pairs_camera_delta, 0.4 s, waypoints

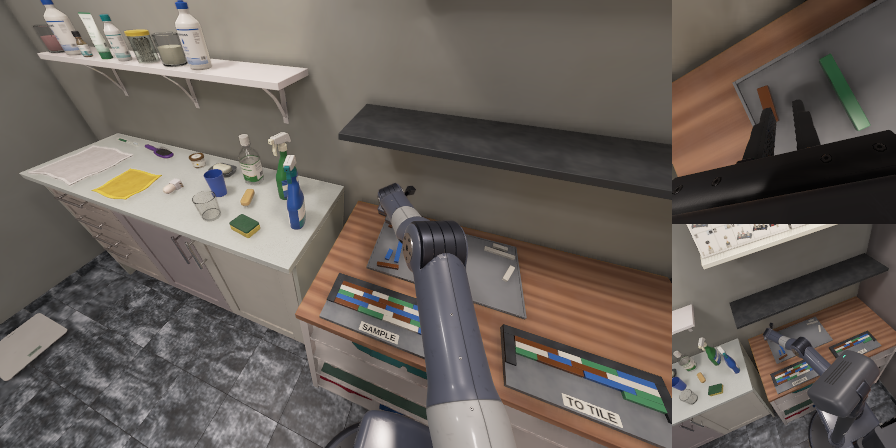R 236 -11 974, 30 33 90, 82 39 -41, 22. Base. Camera 1535, 0 -73 -69

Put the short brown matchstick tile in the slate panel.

position x=-14 y=-13 z=+16 rotation rx=+0.5 ry=-2.0 rz=-2.0 | base forward=+0 left=+0 turn_left=+0.0
